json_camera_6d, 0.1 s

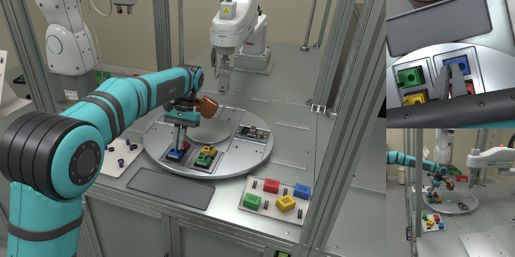R -50 56 954, -15 97 18, -92 -21 33, 8. Base. Camera 647, 0 -84 -54
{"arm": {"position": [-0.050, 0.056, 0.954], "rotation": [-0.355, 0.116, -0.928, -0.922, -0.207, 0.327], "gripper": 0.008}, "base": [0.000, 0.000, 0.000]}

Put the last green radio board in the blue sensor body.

{"arm": {"position": [-0.050, 0.061, 0.957], "rotation": [-0.359, 0.145, -0.922, -0.922, -0.209, 0.326], "gripper": 0.000}, "base": [0.000, 0.000, 0.000]}
